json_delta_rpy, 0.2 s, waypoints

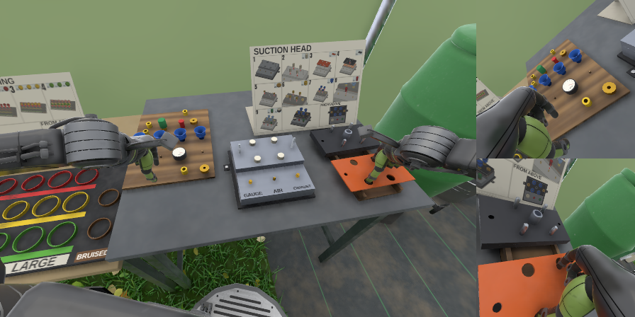R 520 -314 53, 1 1 -100, 92 -38 1, 46, tips 16 5 125, 15 88 126, 6 43 70, -10 40 61, -21 40 55. L 366 283 108, 0 1 -100, -94 -34 0, 23, tips 15 -20 124, 15 -73 125, 6 -44 74, -10 -40 66, -21 -39 60. Base. Head 10 49. Camera 98 13 509, 65 12 -75, 18 -98 0

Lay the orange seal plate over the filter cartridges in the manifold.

{"right": {"position": {"x": 1.0, "y": 72.0, "z": 50.9}, "rotation": {"roll": 0.0, "pitch": 0.0, "yaw": 0.1}, "grip": 0.33, "thumb": {"thumb_x": 0.8, "thumb_y": 19.4, "thumb_z": -1.1}, "index": {"index_x": 1.3, "index_y": -18.9, "index_z": -1.1}, "middle": {"middle_x": 0.0, "middle_y": 0.0, "middle_z": -4.9}, "ring": {"ring_x": 0.1, "ring_y": 1.0, "ring_z": -3.6}, "little": {"little_x": 0.0, "little_y": 0.3, "little_z": -3.2}}, "left": {"position": {"x": -0.3, "y": 0.1, "z": 0.0}, "rotation": {"roll": -0.2, "pitch": -0.1, "yaw": 0.3}, "thumb": {"thumb_x": 0.1, "thumb_y": 0.1, "thumb_z": 0.0}, "index": {"index_x": -0.1, "index_y": 0.1, "index_z": 0.0}, "middle": {"middle_x": -0.1, "middle_y": -0.1, "middle_z": -0.5}, "ring": {"ring_x": 0.0, "ring_y": -0.2, "ring_z": -0.7}, "little": {"little_x": 0.2, "little_y": 0.0, "little_z": -0.7}}}
